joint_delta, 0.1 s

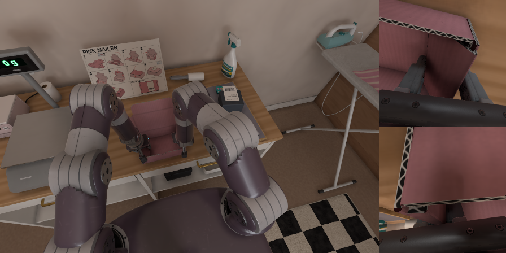R joints -15 51 39 88 19 -36 -6, 530 -108 848, 60 -3 -80, -2 100 -5, 15. L joints -13 62 4 106 1 -7 14, 494 91 855, 23 -6 -97, -1 100 -6, 55. Torso joints 812. Base. Camera 42 -19 1678, 52 -15 -84, -27 -96 1

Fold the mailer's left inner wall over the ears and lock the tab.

R499506504498503486495497 L513492519521491416497499 B500500500
